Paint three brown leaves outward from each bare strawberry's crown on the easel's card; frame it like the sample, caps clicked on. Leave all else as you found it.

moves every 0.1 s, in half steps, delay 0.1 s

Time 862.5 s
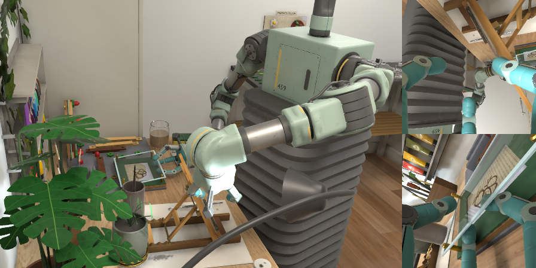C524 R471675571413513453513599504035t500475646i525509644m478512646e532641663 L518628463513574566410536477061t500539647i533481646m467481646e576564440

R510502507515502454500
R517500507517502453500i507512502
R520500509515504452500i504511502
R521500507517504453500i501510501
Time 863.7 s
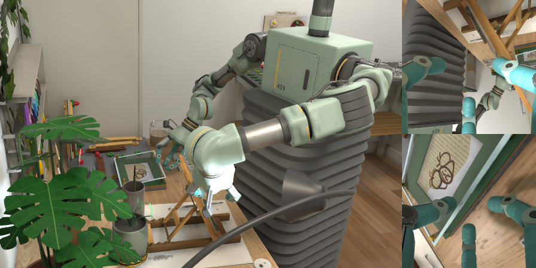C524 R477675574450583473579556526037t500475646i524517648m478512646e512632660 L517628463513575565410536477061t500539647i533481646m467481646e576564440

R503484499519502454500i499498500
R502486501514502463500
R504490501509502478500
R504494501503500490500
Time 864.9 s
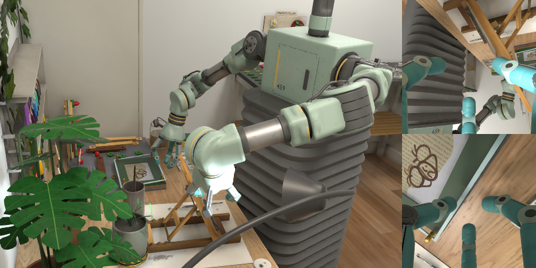C524 R478675574478596485592526530034t500475646i522513647m478512646e500628652 L517628463513574565410536477061t500539647i533481646m467481646e576564439

hold
hold
hold
R502504501
R502512501
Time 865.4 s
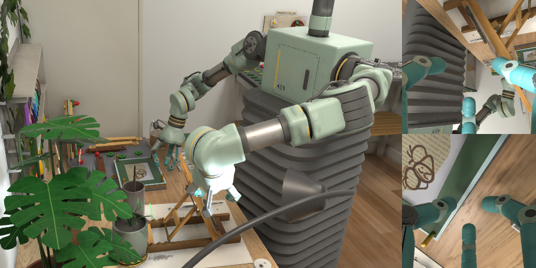C524 R478676574478596485592526530034t500475646i522513647m478512646e501629652 L517628463513574565410536477061t500539647i533481646m467481646e576564439

R502518501
R503516499
hold
R502500501
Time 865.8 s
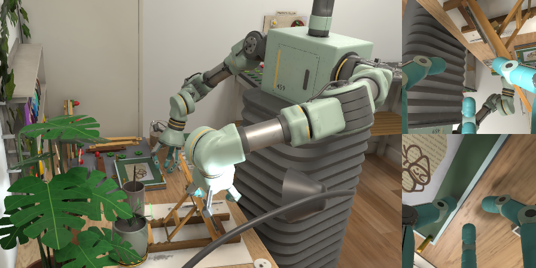C524 R478679574478596484592526530034t500475646i522513647m478512646e502630652 L517628463513574565410536477061t500539647i533481646m467481646e576564439

R502488501
R502480501
R502480501
hold
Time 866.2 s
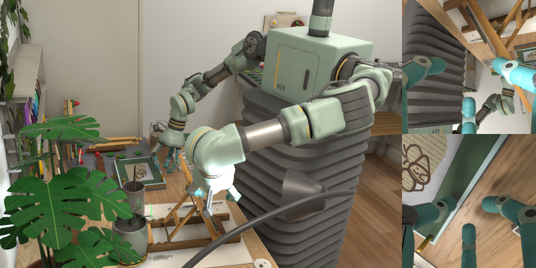C524 R478678574478596484592526530034t500475646i522513647m478512646e501630652 L517628463513574565410536477061t500539647i533481646m467481646e576564439

R502494501
hold
hold
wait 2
Re516524488
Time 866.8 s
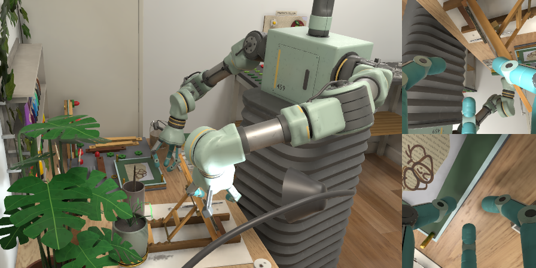C524 R478677574478596485592526530034t500475646i522513647m478512646e501629652 L517628463513574565410536477061t500539647i533481646m467481646e576564439

Re533544481
Re549562472
Re551562466
Re553562460
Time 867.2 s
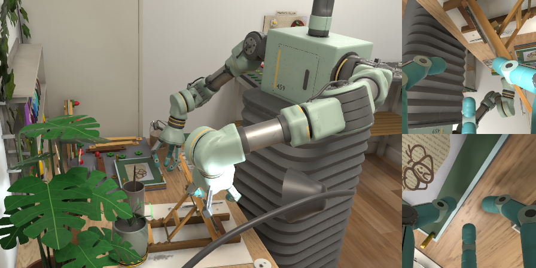C524 R478677574478596484592526530034t500475646i522513647m478512646e505635650 L517628463513574565410536477061t500539647i533481646m467481646e576564439

Re551558460
hold
Re517520480
hold
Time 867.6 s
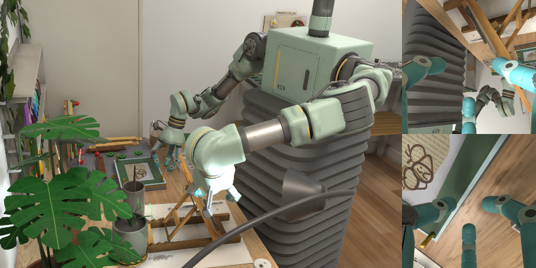C524 R478677574478596484592526530034t500475646i522513647m478512646e514645645 L517629463513574565410536477061t500539647i533481646m467481646e576564439

hold
hold
R505480504t500496500i503501500m497502500
R506464506500504500500
R494456506499518496500
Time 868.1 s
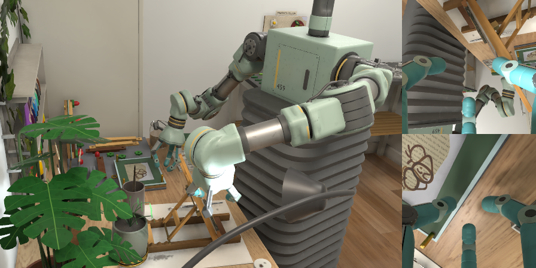C524 R478677574478596485592526530035t500474646i522513647m478513646e515645644 L517628463513574565410536477061t500539647i533481646m467481646e576564439

R477462507501534492500i501501500
R456474507500550487500e443468482
R444482505500560485500e445470476
R440488504499564485500e450472473
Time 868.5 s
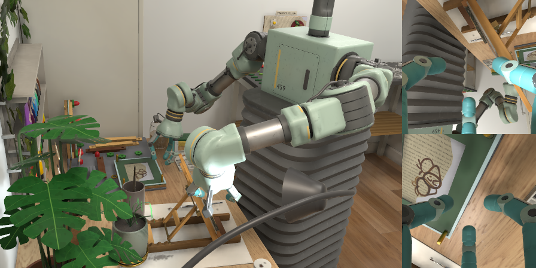C524 R475670575479597488596522515041t500471646i525514647m475514647e506639645 L517628463513575565410536477061t500539647i533481646m467481646e576564439

R438488503499566485500e450470473
R437490505499566485500e452470474
R437488505500566485500e452470472
R437488505500566485500e455470471
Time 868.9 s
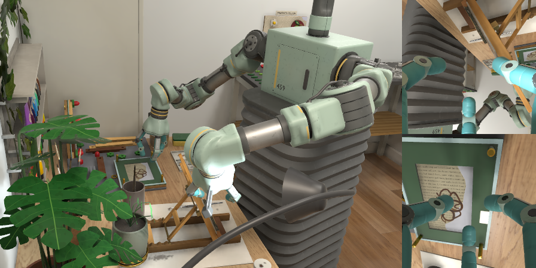C524 R464669576485599495596513476041t500471646i525514647m475514647e497634641 L517629463513574565410536477061t500539647i533481646m467481646e576564439

R439488506500566487500
R438490509500566487500
R442492517499566489500
R443492526499566489500
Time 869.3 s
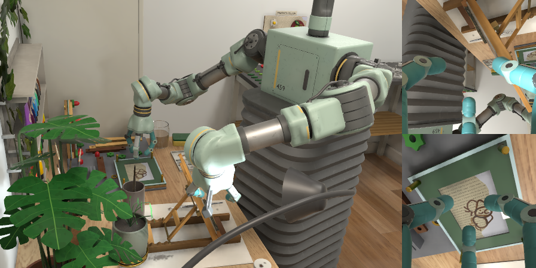C524 R453668577493600499580505440041t500471646i525514647m475514647e490628637 L517629463513574565410536477061t500539647i533481646m467481646e576564439

R447494533499568491500e483482493
R450496545498568493500e490486499
R451498554499568497500e496488507
R454498565498566499500e499486516
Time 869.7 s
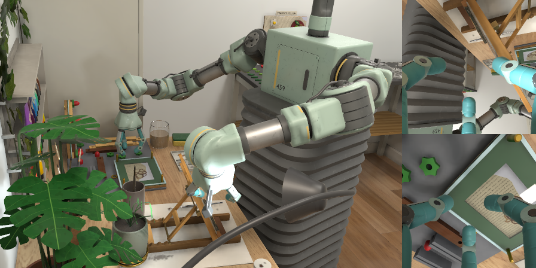C524 R443667582499600500549500413041t500471646i525514647m475514647e486624636 L517628463513575565410536477061t500539647i533481646m467481646e576564439

R458500571500566500500e500486521
R461502576500566500500e501486523
R460502578500568500500e501486523
R460502579500568500500e500486519
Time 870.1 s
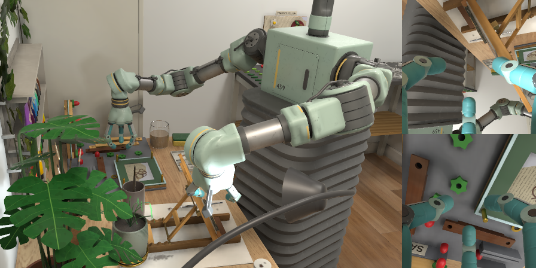C524 R435668594500600500510500401041t500471646i525514647m475514647e487621641 L517628463513575565410536477061t500539647i533481646m467481646e576564439

R460502579500568500500e499486516
R460502579502566501500e498486512
R462502578501566503500e495486509
R463504574501564503500e495488503
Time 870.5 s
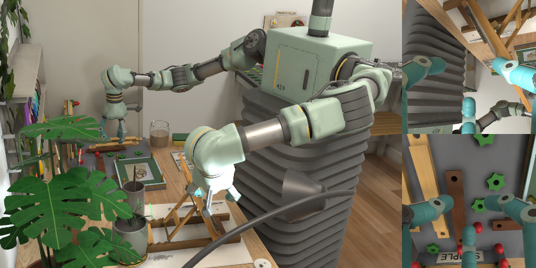C524 R427669608501600500469500405041t500471646i525514647m475514647e487618645 L517628463513575565410536477061t500539647i533481646m467481646e576564439

R468510567499558502500e492492498
R478526548500540500500e496506486
R489538526500522500500
R498532508
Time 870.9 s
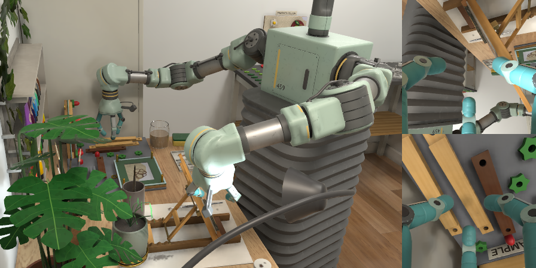C524 R421671620500600500438500422041t500471646i525514647m475514647e487616646 L517628463513575565410536477061t500539647i533481646m467481646e576564439

R502516501
hold
R504496499
hold
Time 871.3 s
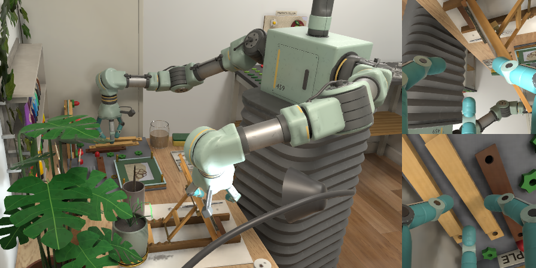C524 R420676621501600500435500424041t500471646i525514647m475514647e487618644 L517629463513574565410536477061t500539647i533481646m467481646e576564439

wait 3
R504494499
hold
R504494499
hold
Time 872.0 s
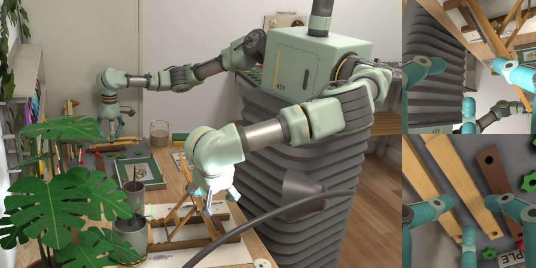C524 R420675621500600500436500423041t500471646i525514647m475514647e487618645 L517628463513575565410536477061t500539647i533481646m467481646e576564439

hold
R502508501500502500500
R499522502
R499528502
R499522502
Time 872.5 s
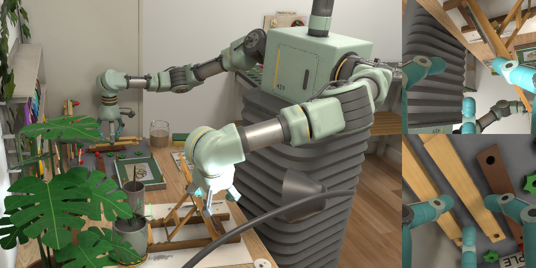C524 R420678622501600500435500424041t500471646i525514647m475514647e487619644 L517628463513575565410536477061t500539647i533481646m467481646e576564439

R501512503
R503508503
R503508505
R503508505
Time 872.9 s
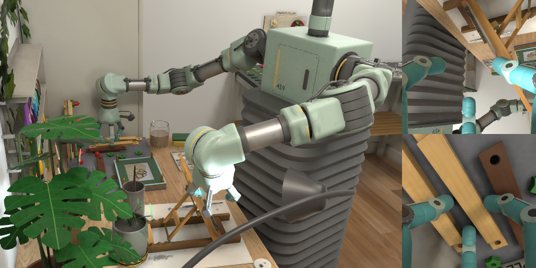C524 R419681622501600500435500424041t500471646i524514646m475514647e487620643 L517628463513575565410536477061t500539647i533481646m467481646e576564439

R501506503i502501500
hold
R504502499
Rm499500501
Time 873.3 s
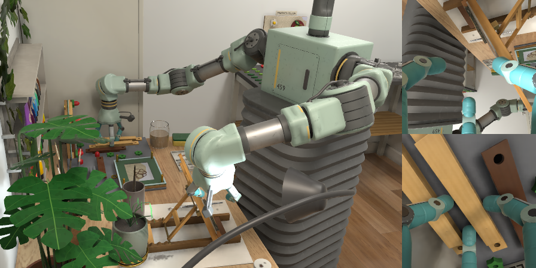C524 R419682623500600500435500424040t500471646i524513646m476514646e487620642 L517628463513575565410536477061t500539647i533481646m467481646e576564439

Ri503502501
Rt500504500i499499501m502498500
R504500499i498499501m503498500
R504496499t500505500i497498500m504498500
Rt500505500i496498500m504497500
Rt500505500i496497500m504498500
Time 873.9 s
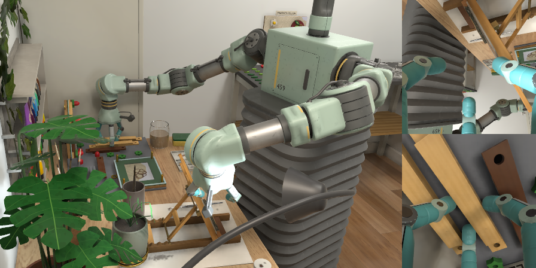C524 R419681623500600500435500424035t500475647i523513647m478513647e487620643 L517628463513574565410536477061t500539647i533481646m467481646e576564439

Rt500499500i500501500m504498500
Rt500499500m505498500
Rm505497500
R504496499i499500500m506497500
R504490499m507497499
R504478499m507496499
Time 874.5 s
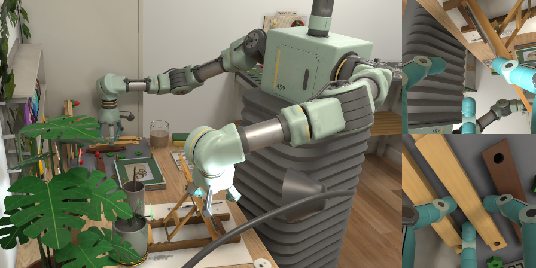C524 R419681623500600500435500424033t500475647i523514647m480511648e487620643 L517628463513575565410536477061t500539647i533481646m467481646e576564439

R504452499t500502500i497498499m504498499
R504432495499496502500t500505498i493495497m506497497
R509430480500486500500t500508497i489494495m509496495
R516444457500470500500
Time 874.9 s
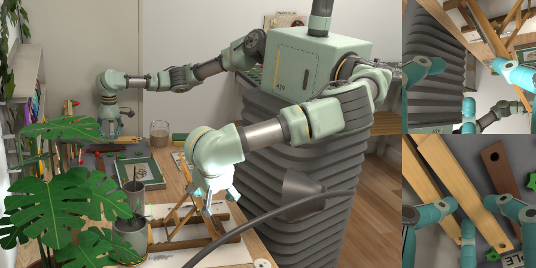C524 R419675622500600500435500424028t500477646i523513647m485507647e487618645 L517628463513575565410536477061t500539647i533481646m467481646e576564439

R525464430500454500500
R532482414500440500500t500502499i491496497
R533490404500434500500
R534494402500432500500m507500497
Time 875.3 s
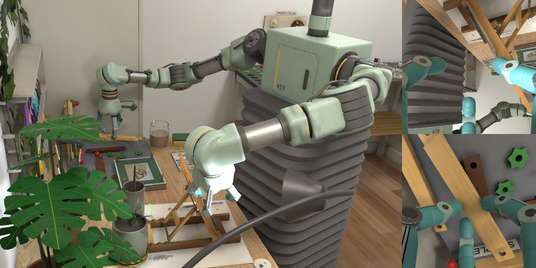C524 R422668613500600500455500411023t500482645i522512646m486504645e486616644 L517628463513575565410536477061t500539647i533481646m467481646e576564439

R534492402500432500500e491524444
R536494400498432499500
R536492400499434497500
R534494402500434500500
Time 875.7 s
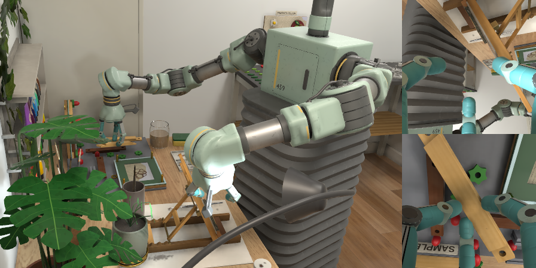C524 R428668595500600500495500400022t500482644i523512646m487504645e484620636 L517628463513575565410536477061t500539647i533481646m467481646e576564439

R534492402500434500500
R534494402500432500500
R534492402500432500500e494516422
R534494402500432500500e497518419
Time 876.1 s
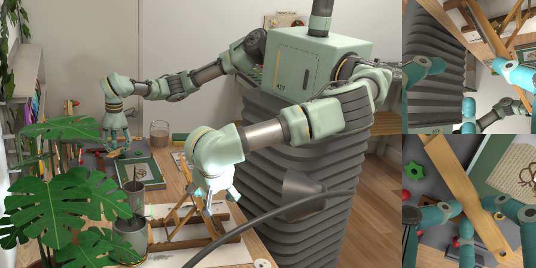C524 R433667578501600500535500406022t500482644i523512646m487504645e482622627 L517628463513575565410536477061t500539647i533481646m467481646e576564439

R534498408500436500500e499518420
R531502417498444499500e501514427
R520502445500462500500
R511498474i491496497m506500498
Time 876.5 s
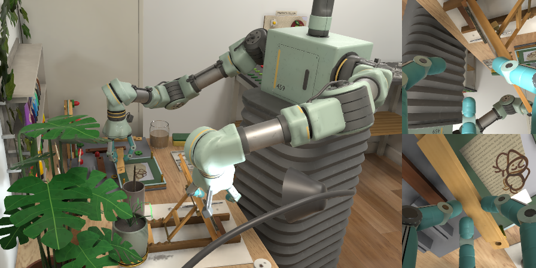C524 R439667561501600500569500427021t500482644i522512646m487503644e482625614 L517629463513574565410536477061t500539647i533481646m467481646e576564439

hold
hold
hold
Rt500502500
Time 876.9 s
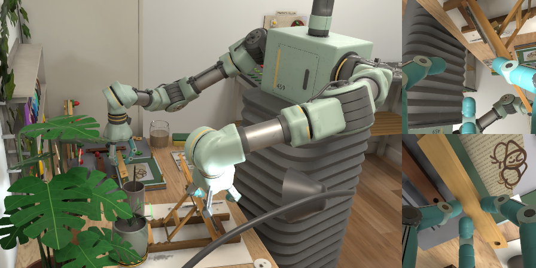C524 R440667558501600501574500433021t500482644i521512646m487503645e482625611 L517628463513574565410536477061t500539647i533481646m467481646e576564439

hold
R504496501498500506500
R508496501497500516500
R510496501496500526500
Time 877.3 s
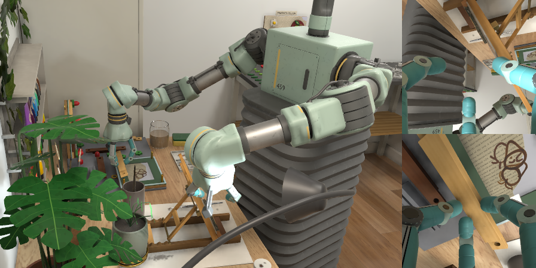C524 R440667558500600500574500433020t500482645i521512646m487503645e482626612 L517628463513574565410536477061t500539647i533481646m467481646e576564439

R512496502496500530500
R510496503496500532500
R510496501496500532500
R508498501496500526500
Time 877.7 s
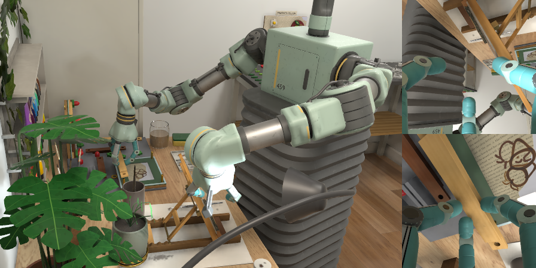C524 R441667558484599498573511433020t500482645i521512646m487503645e486630616 L517628463513574565410536477061t500539647i533481646m467481646e576564439

R506496500497500516500
hold
hold
hold
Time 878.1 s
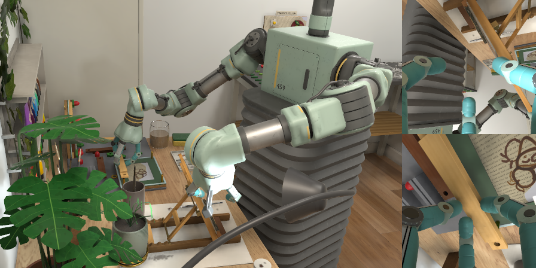C524 R441667558472596496572518433020t500482645i521512646m487503645e490633619 L517628463513574565410536477061t500539647i533481646m467481646e576564439

hold
hold
R503498503
R503500503e503508490
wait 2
R502496501
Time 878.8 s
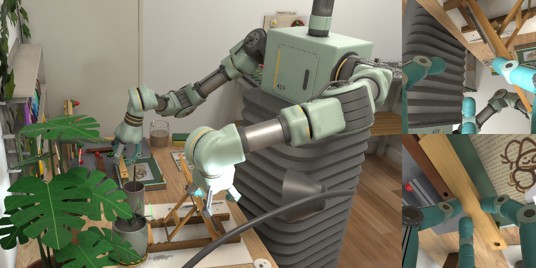C524 R441668558472596496572518433020t500482645i521512646m487503645e490634619 L517629463513574565410536477061t500539647i533481646m467481646e576564439

hold
hold
R501502498503502499500
R501506498505502497500
R501510498
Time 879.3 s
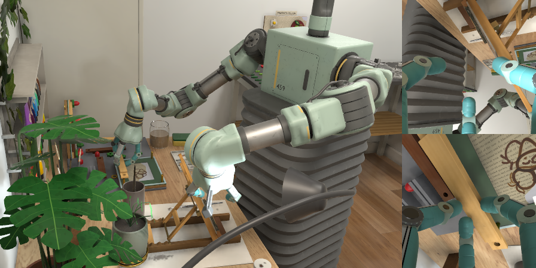C524 R441668558472596497571518432020t500482645i521512646m487503645e490634618 L517628463513575565410536477061t500539647i533481646m467481646e576564439

R503510499504500499500
R502506501
hold
hold
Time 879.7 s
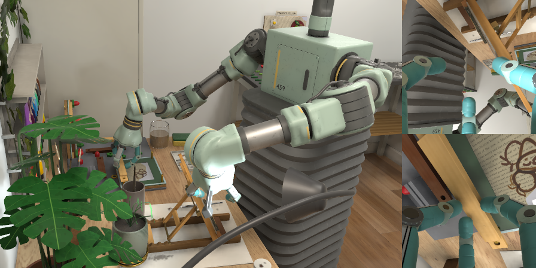C524 R441670558473596499571520433020t500482645i521512646m487503645e490635617 L517629463513574565410536477061t500539647i533481646m467481646e576564439

hold
R504490501498500499500
R503486503496500501500
R503480503493500502500
R503480503492500504500
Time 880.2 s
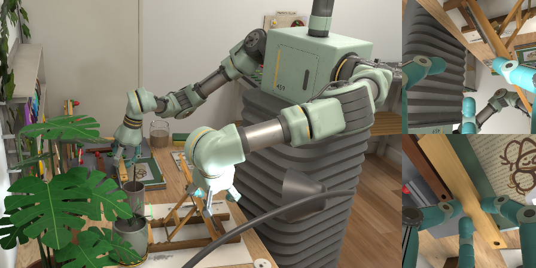C524 R441669558473596498571519433020t500482645i521512646m487503645e490634617 L517629463513574565410536477061t500539647i533481646m467481646e576564439

hold
hold
hold
R502500501503498499500
